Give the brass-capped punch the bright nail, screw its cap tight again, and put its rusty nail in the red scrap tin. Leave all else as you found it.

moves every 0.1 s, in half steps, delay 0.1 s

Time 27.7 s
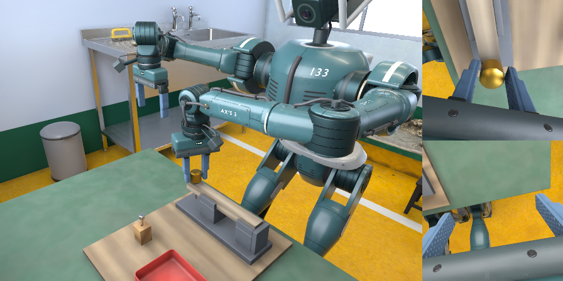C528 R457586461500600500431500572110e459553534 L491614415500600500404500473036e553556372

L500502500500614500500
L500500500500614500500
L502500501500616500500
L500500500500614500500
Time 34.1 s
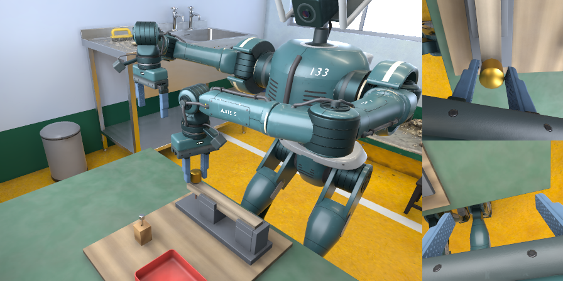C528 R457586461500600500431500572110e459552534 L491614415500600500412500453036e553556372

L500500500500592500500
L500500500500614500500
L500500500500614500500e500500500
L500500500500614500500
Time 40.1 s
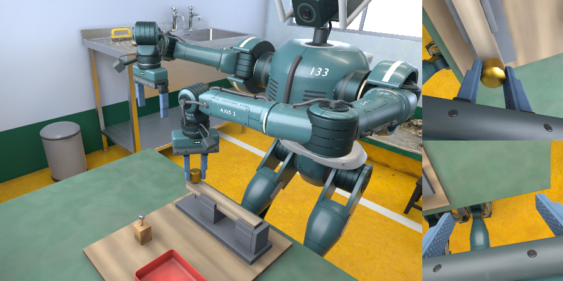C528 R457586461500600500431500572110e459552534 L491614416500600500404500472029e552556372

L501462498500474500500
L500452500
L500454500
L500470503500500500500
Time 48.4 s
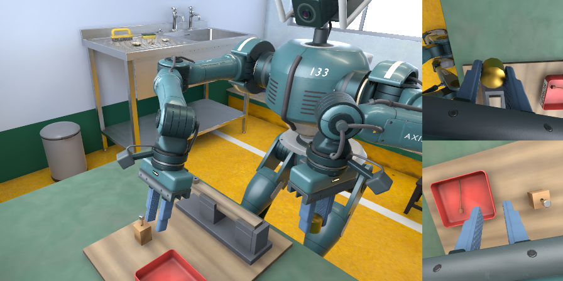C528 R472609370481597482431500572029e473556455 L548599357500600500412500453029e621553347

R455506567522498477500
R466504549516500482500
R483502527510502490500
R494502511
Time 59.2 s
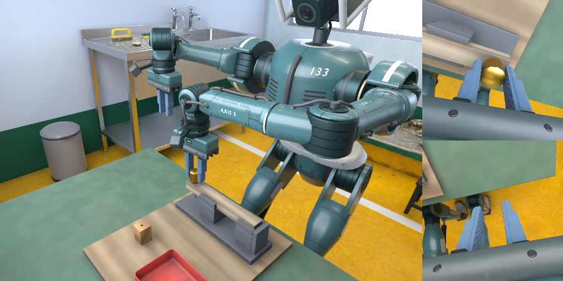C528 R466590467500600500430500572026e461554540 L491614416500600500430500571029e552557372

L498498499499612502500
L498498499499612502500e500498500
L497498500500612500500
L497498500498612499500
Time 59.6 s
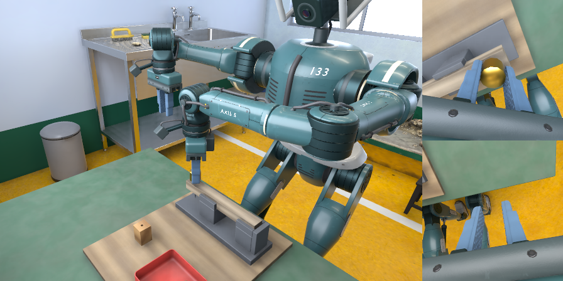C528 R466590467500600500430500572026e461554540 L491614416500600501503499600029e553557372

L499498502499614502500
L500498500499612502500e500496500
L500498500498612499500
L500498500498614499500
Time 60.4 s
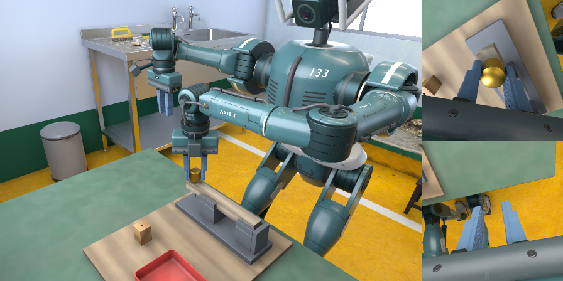C528 R466590467500600500430500572026e461554540 L491614416500600500600500492029e552558372

L500498500498612499500
L500498500500612500500e500498500
L501498498500612500500
L501498498498612499500
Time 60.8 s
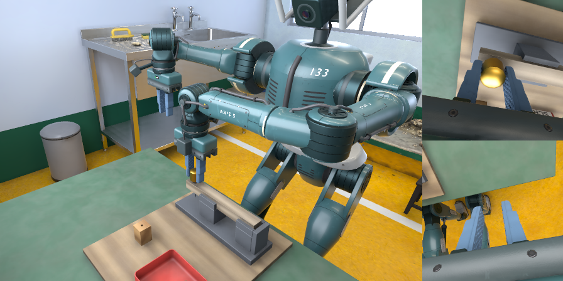C528 R466590467500600500430500572026e461554540 L491614416500600500562500422029e552559372

L500500500498614499500
L499500502500606500510e499494502
L500498500500568500507
hold
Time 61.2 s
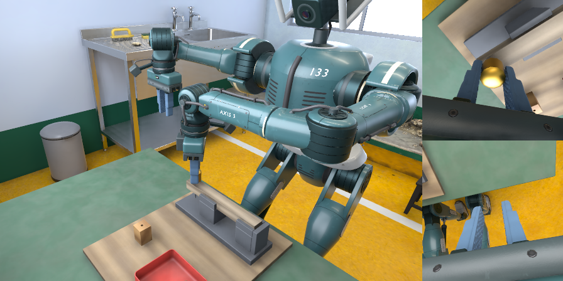C528 R466590467500600500430500572026e461555540 L491614416500600500487500401033e552559372

hold
L500502500500500500500
hold
hold
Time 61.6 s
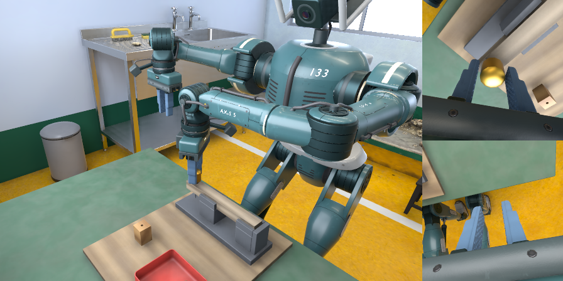C528 R466590467500600500430500572026e461555540 L491614416500600500476500403036e552558372

hold
L500500500500454500500
L500500500500408500500
L500500500500386500500
L500500500500386500500
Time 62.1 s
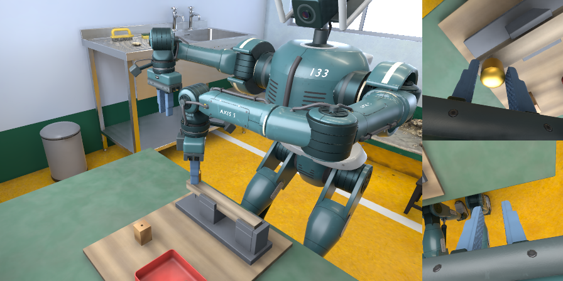C528 R466590467500600500430500572026e461555540 L491614416500600500508500400036e552558372

L500500500500386500500e500498500
L500500500500386500500
L500500500500386500500e499492502
L500500500500386500500
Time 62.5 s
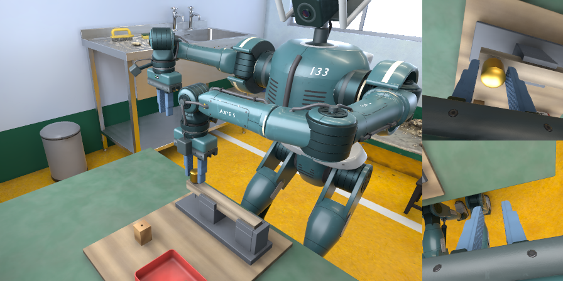C528 R466590467500600500430500572026e461554540 L491614416500600500579500439036e552559372

L500498500499386502500
L500498500500384503500
L500500500502384501500e501498498
L500500500500384500500
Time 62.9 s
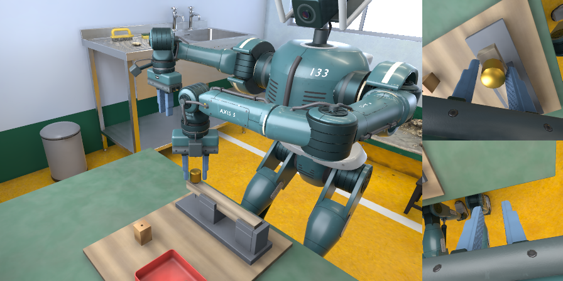C528 R466590467500600500430500572026e461555540 L491614416500600500599500516036e552558372

L500500500500386500500
L500502500500386500500e499494502
L500500500500386500500
L500498500500384500500
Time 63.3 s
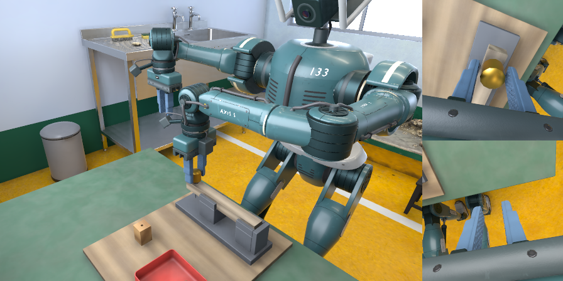C528 R466590467500600500430500572026e461554540 L491614416500600500554500584036e552558372

L500500500502384501500
L500500500502384501500
L502500501500386500500e499492502
L500500500500386500500
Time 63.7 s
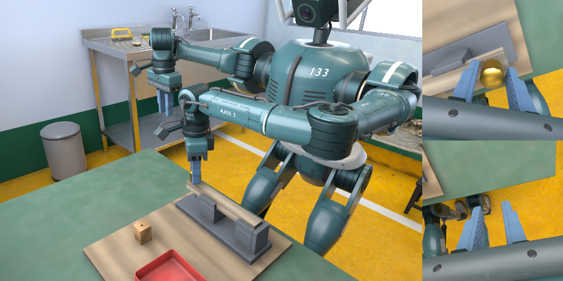C528 R466590467500600500430500572026e461554540 L491614416500600500474500597036e552558372

L500500500500386500500
L500500500502386501500
L500500500499386502500e499492502
L500500500499384502500
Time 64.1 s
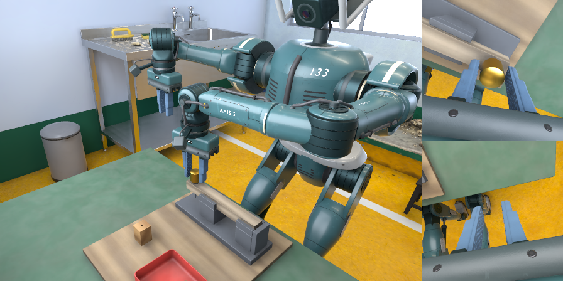C528 R466590467500600500430500572026e461554540 L491614416500600500411500546036e552557372

L500500500500384500500
L500500500502394501500
L500500500500432500500
L500500500500474500500
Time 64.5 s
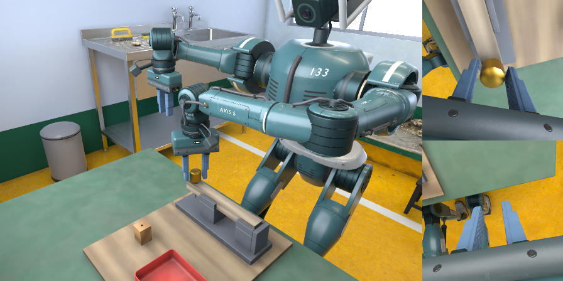C528 R466590467500600500430500572026e461554540 L491614416500600500406500467036e552556373

hold
L500500500500500500464
hold
hold
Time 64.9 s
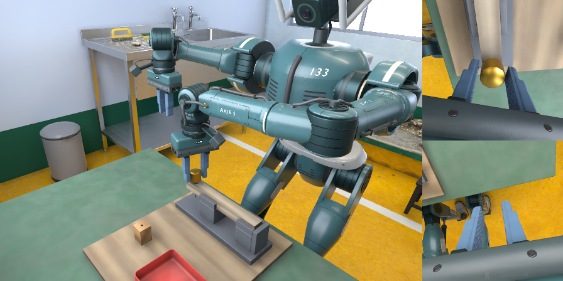C528 R466590467500600500430500572026e461554540 L491614416500600500410500456035e552556373

hold
L498500499500508500500
L498500499500546500500e500496500
L500500500500588500500
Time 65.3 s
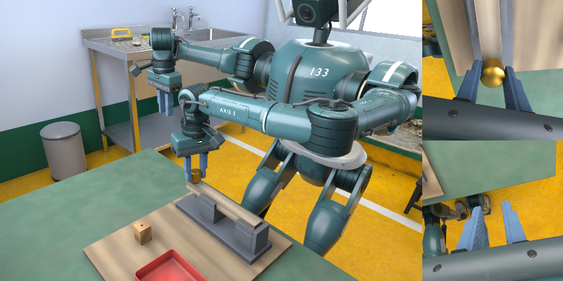C528 R466590467500600500430500572026e461554540 L491614416500600500409500458029e552556373

L500500500500610500500
L500500500500614500500e500502500
L500500500500616500500
L500500500500614500500
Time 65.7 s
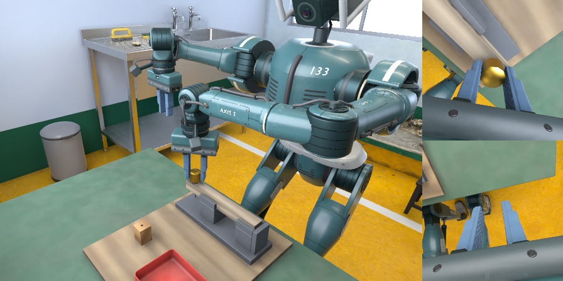C528 R466590467500600500430500572026e461554540 L491614416500600500404500528029e552556372

L498500499500614500500e500498500
L498500499500614500500
L498500499498614499500
L499500502498616499500
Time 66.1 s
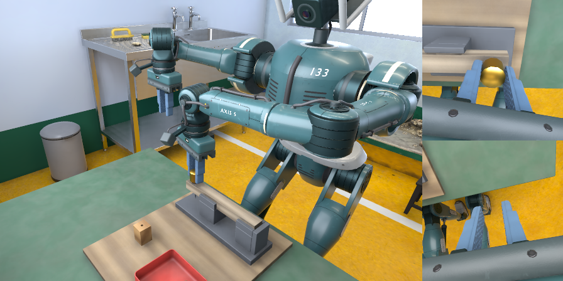C528 R466590467500600500430500572026e461554540 L491614416500600500455500589029e553557372

L499500502500616500500e500502500
L500500500500616500500
L500500500500614500500
L500500500498614499500
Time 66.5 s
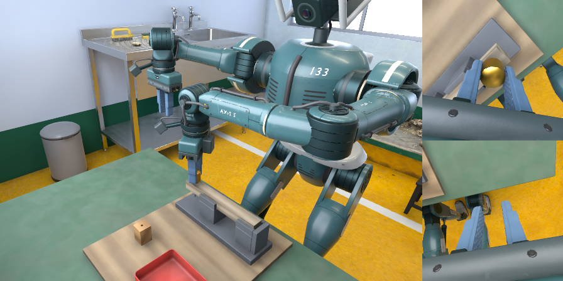C528 R466590467500600500430500572026e461554540 L491614416500600501536500593029e552558372

L500500500498614499500e498494503
L500500500500616500500
L500500500500616500500
L500500500500614500500
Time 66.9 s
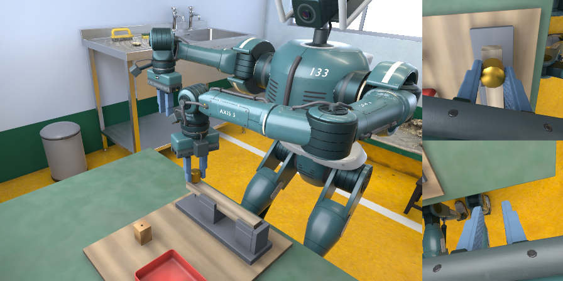C528 R466590467500600500430500572026e461555540 L491614416500600500593500536029e552558372

L500500500498614499500e499500502
L500500500498614499500
L501500498500616500500
L501500498500616500500e501500498
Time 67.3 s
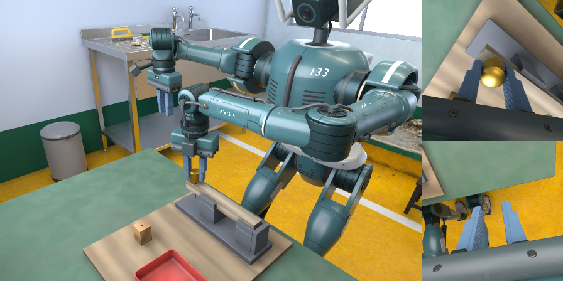C528 R466590467500600500430500572026e461554540 L491614416500600500589500455029e552559373

L501500498500616500500
L500500500500614500500
L500500500500614500500e500500500
L500500500500608500510
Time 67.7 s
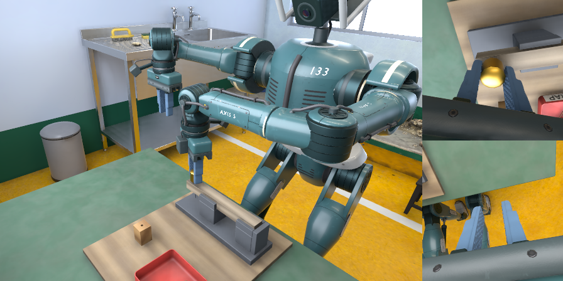C528 R466590467500600500430500572026e461554540 L491614416500600500527500404029e552559372

L500500500500568500507
L500500500500526500500
hold
hold
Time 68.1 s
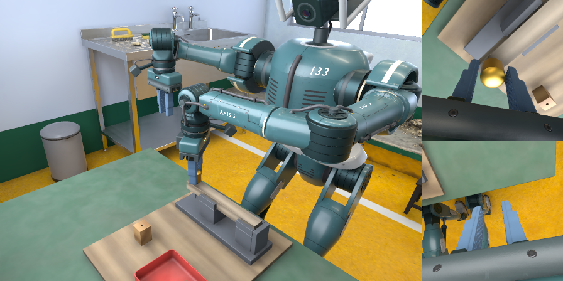C528 R466590467500600500430500572026e461554540 L491614416500600500476500403036e552559372

L500500500500500500500
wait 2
L500500500500454500500
L500500500500408500500e499496502
L500500500499386502500
L500500500499386502500
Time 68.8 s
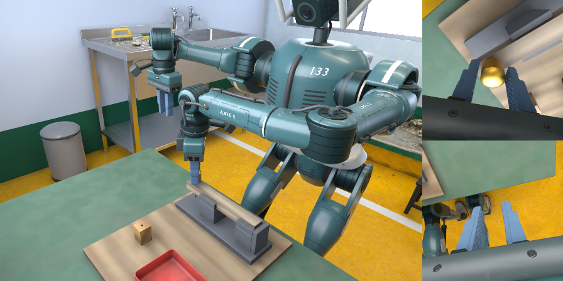C528 R466590467500600500430500572026e461554540 L491614416500600500508500400036e552559372

L500500500502386501500e500494500
L500500500502386501500
L498498499500386500500
L500498500500386500500
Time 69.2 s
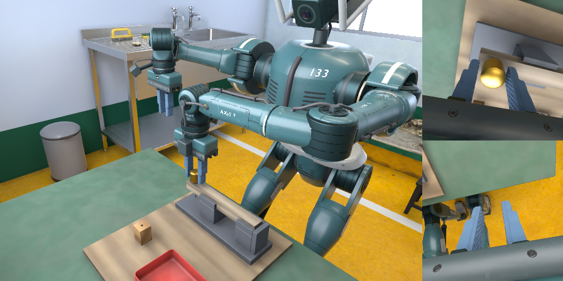C528 R466590467500600500430500572026e461555540 L491614416500600500579500439036e552558372

L500502500500384500500
L500502500500386500500e500498500
L500500500500386500500
L499498502499386502500
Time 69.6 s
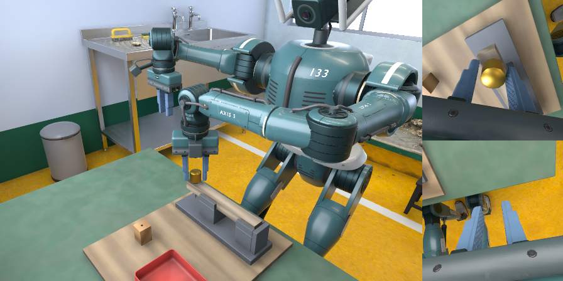C528 R466590467500600500430500572026e461554540 L491614416500600500599500517036e552559372

L500500500500384500500e499494502
L500500500500386500500
L500500500500386500500
L500500500502386501500
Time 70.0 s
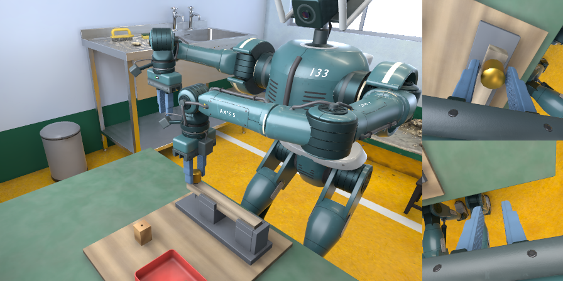C528 R466590467500600500430500572026e461555540 L491614416500600500554500584036e552557373

L500500500502384501500e501496498
L500500500500386500500
L500500500500386500500
L500502500500384500500
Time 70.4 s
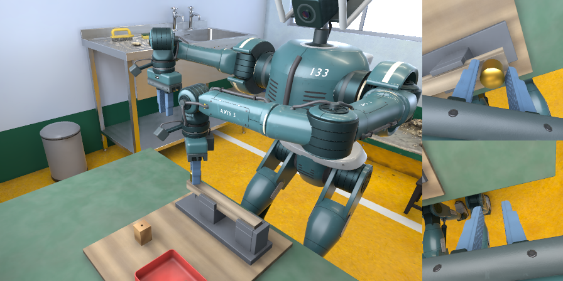C528 R466590467500600500430500572026e461554540 L491614416500600500474500597036e552557372

L500500500500384500500e499492502
L500500500500386500500
L500500500499386502500
L500500500499384502500
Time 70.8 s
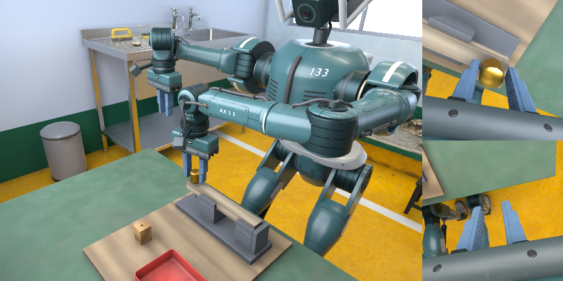C528 R466590467500600500430500572026e461554540 L491614416500600500411500546036e552556373

L500498500500386500500e500496500
L500500500502394501500
L500502500500432503500
L500502500500472500500
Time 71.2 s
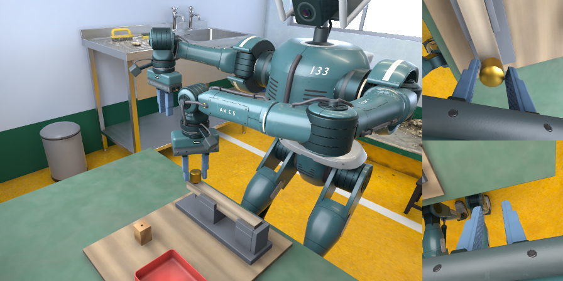C528 R466590467500600500430500572026e461554540 L491614416500600500406500467036e552556373

hold
L500498500500500500464
hold
hold
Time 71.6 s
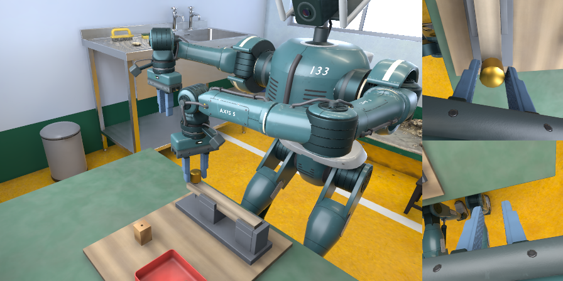C528 R466590467500600500430500572026e461554541 L491614416500600500410500456031e552556373

L500500500
L500500500500508500500
L500500500500548500500
L500500500500588500500e499496502
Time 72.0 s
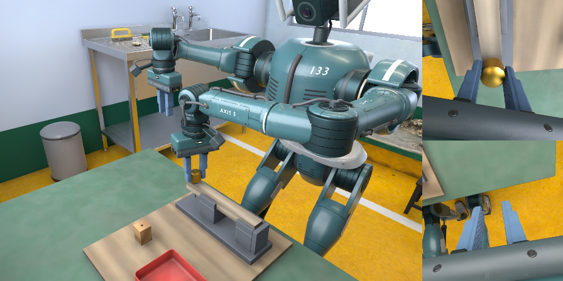C528 R466590467500600500430500572026e461554540 L491614416500600500410500457029e552556372

L500500500500610500500
L500500500500614500500
L498500499500614500500
L498500499498616499500e499500502
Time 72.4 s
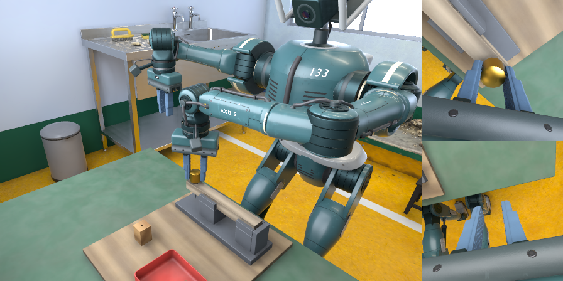C528 R466590467500600500430500572026e461555540 L491614416500600500404500527029e552557372

L498500499498616499500
L498500499500614500500
L498500499500614500500e500500500
L497500500500614500500
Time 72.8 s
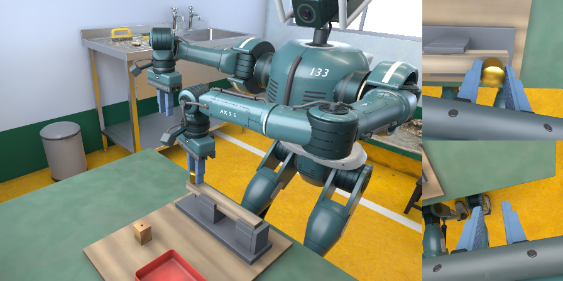C528 R466590467500600500430500572026e461554540 L491614416500600500456500590029e552558372

L497500500500616500500
L497500500500616500500
L497500500499616502500e500500500
L499500502499614502500
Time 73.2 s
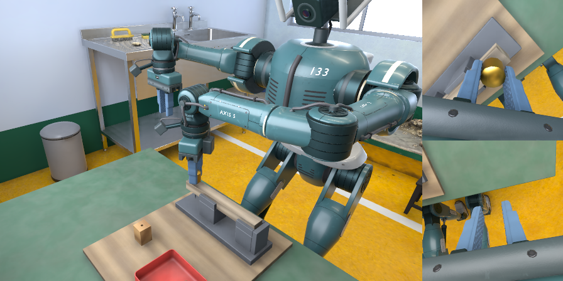C528 R466590467500600500430500572026e461554540 L491614416501600500537499593029e552558372

L500500500500614500500
L500500500500614500500e500500500
L500500500500616500500
L500500500500616500500
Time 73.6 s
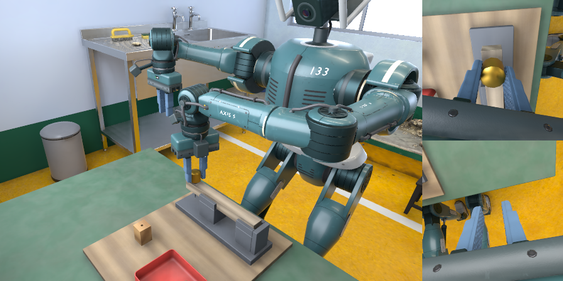C528 R466590467500600500430500572026e461554540 L491614416500600500593500536029e552558372

L500500500500616500500e500498500
L500500500500614500500
L500500500500614500500
L500500500500614500500
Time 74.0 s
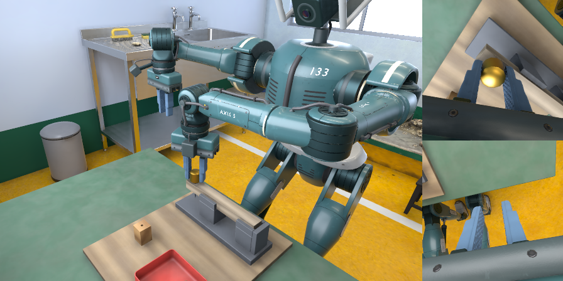C528 R466590467500600500430500572026e461554540 L491614416500600500589500455029e552558372

L500500500500616500500e500500500
L500500500500614500500
L500500500500614500500
L500500500500606500510e500500500
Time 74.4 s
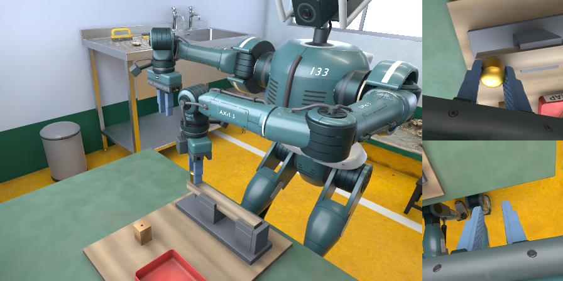C528 R466590467500600500430500572026e461554540 L491614416500600500527500404029e552559373

L500500500500570500507
hold
hold
hold
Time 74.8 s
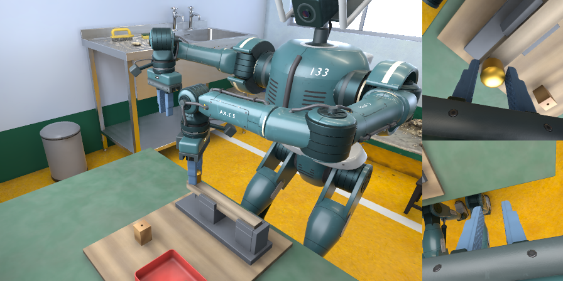C528 R466590467500600500430500572026e461554540 L491614416500600500476500403036e552559373

hold
L500500500500454500500
L500500500502408501500e501498498
L500500500502386501500
L500500500500386500500
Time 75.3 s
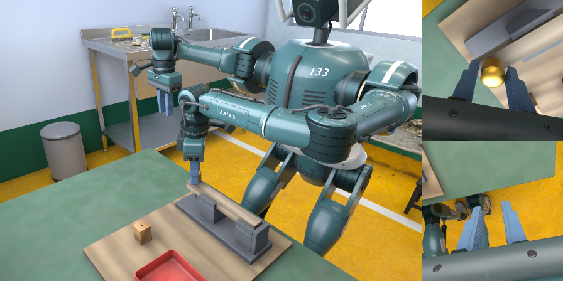C528 R466590467500600500430500572026e461554540 L491614416500600500508500400036e552559372

L500502500500386500500e499496502
L500500500500386500500
L500500500499384502500
L500498500499384502500
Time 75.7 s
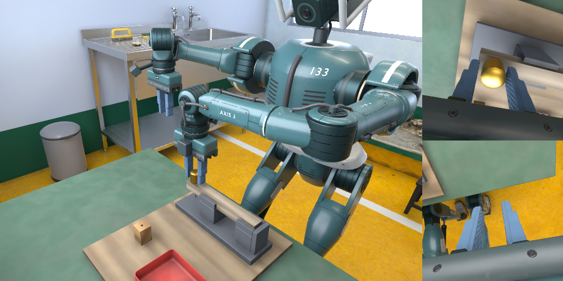C528 R466590467500600500430500572026e461554540 L491615416500600500579500438036e552558372

L500500500500384500500e499494502
L500500500500386500500
L500500500500386500500
L500500500502386501500
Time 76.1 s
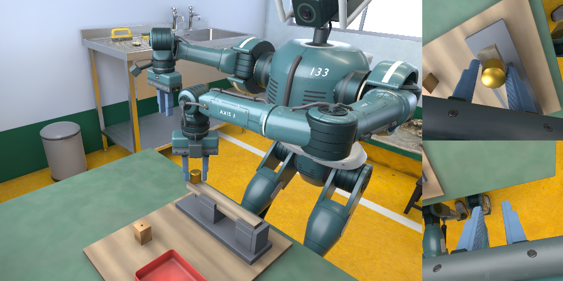C528 R466590467500600500430500572026e461554540 L491615416500600500599500517036e552558373

L500500500502386501500e501500498
L500500500500386500500
L500500500500386500500
L500500500500386500500e499492502
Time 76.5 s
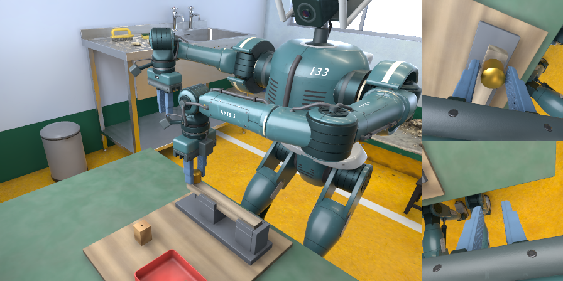C528 R466590467500600500430500572026e461554540 L491614416500600500554500584036e552558372

L500500500500384500500
L500498500499384502500
L500500500500386500500
L500500500502386501500
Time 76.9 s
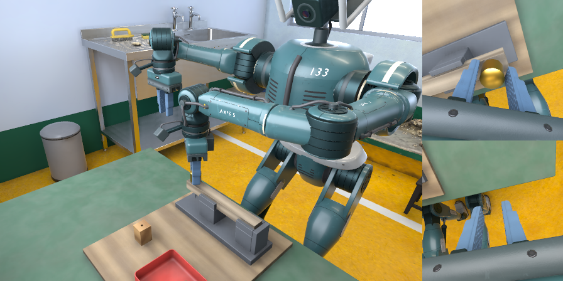C528 R466590467500600500430500572026e461554540 L491614416500600500474500596036e552557373

L500502500502384501500e500494500
L500500500500384500500
L500500500500386500500
L500500500499386502500
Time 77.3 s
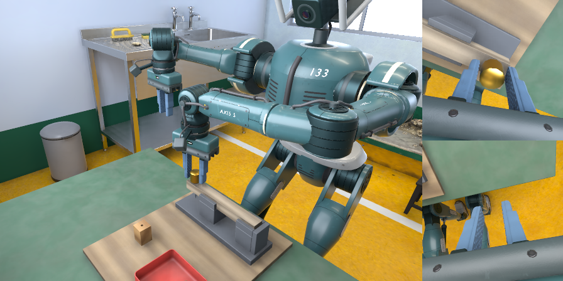C528 R466590467500600500430500572026e461555540 L491615416500600500411500545036e552557373

L501500498499384502500e500494500
L500500500500392500500
L500500500502432501500
L500500500502474501500
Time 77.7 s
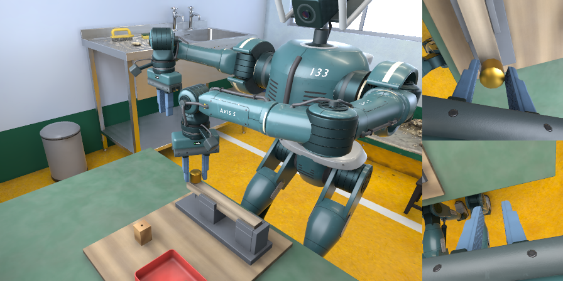C528 R466590467500600500430500572026e461554540 L491614416500600500406500466036e552556373

hold
L499500502500502500464
hold
L500500500
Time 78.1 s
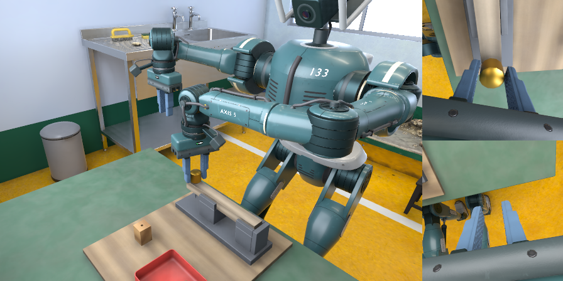C528 R466590467500600500430500572026e461554540 L491614416500600500410500456030e552557372

hold
L500500500500506500500
L500500500500546500500
L500500500498588499500
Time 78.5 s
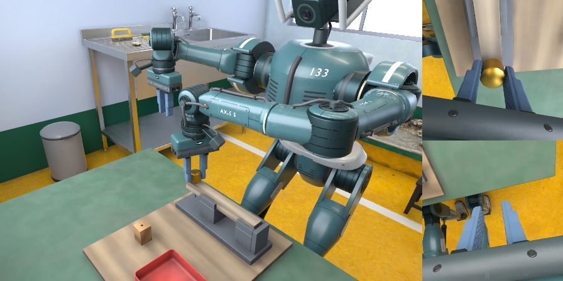C528 R466590467500600500430500572026e461554540 L491614416500600500409500458029e552557372

L500500500498610499500e499498502
L500500500500614500500
L500500500500614500500
L500500500500614500500
